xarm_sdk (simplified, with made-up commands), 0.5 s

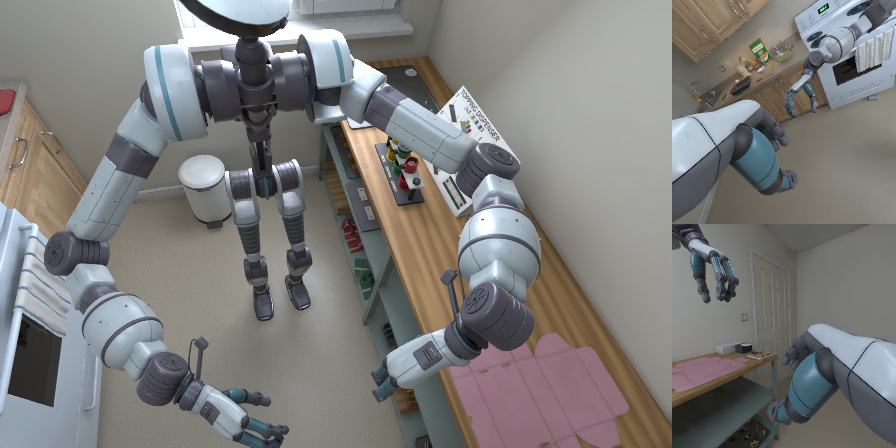R 732 -129 1046, 17 73 -66, 85 23 47, 72, tips 22 12 153, 30 104 155, 6 104 154. L 756 134 1231, 0 0 -100, -22 98 0, 47, tips 22 -24 153, 30 -91 155, 6 -91 154. Base. Camera 875 -89 2012, -52 22 -83, 29 95 7
right.set_servo_cartesian([732.3, -128.7, 1046.3, 144.5, -35.3, 127.6])
right.set_gripper_position(512)
right.move_thumb(21.5, 12.0, 153.2)
right.move_index(29.7, 104.0, 154.7)
right.move_middle(5.9, 104.2, 154.5)
left.set_servo_cartesian([755.7, 134.3, 1231.1, -179.9, 0.0, -167.5])
left.set_gripper_position(332)
left.move_thumb(21.6, -24.5, 153.1)
left.move_index(29.9, -91.4, 154.9)
left.move_middle(6.1, -91.4, 154.0)
base.move(0.0, 0.0, 0.0)

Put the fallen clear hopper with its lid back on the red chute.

right.set_servo_cartesian([716.1, -163.0, 983.6, 136.4, -48.1, 119.1])
right.set_gripper_position(515)
right.move_thumb(21.7, 11.6, 153.2)
right.move_index(29.7, 104.5, 154.8)
right.move_middle(5.9, 104.4, 154.5)
left.set_servo_cartesian([755.5, 134.3, 1231.4, -179.9, 0.0, -167.5])
left.set_gripper_position(329)
left.move_thumb(21.4, -24.6, 153.1)
left.move_index(30.0, -91.4, 154.9)
left.move_middle(6.1, -91.3, 154.1)
